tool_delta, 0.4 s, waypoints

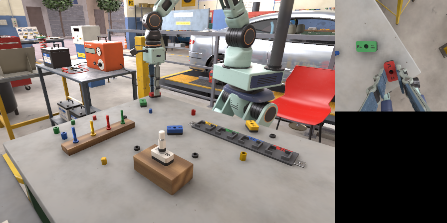R -58 276 888, 0 100 -1, -47 1 88, 25. Base. Camera 1201, 0 39 92, 100 1 0

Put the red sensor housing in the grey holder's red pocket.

R491445454501501474475
